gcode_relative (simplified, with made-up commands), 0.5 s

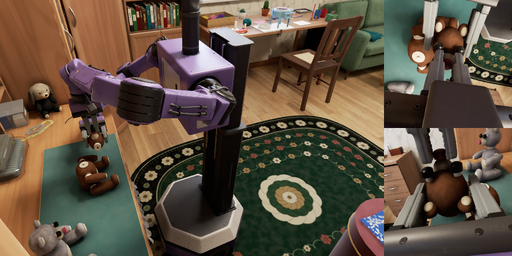R 441 30 152, 0 100 0, 100 0 1, 57. L 440 32 208, 1 0 -100, -100 -1 -1, 15. Base. Camera 398 822 757, -31 -73 -61, -92 40 0

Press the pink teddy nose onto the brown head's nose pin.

T1 G91 G1 X0.0 Y0.0 Z0.0 A0.0 B0.0 C0.0 S47.7
T2 G91 G1 X0.0 Y0.0 Z1.5 A0.0 B0.0 C0.0 S0.0
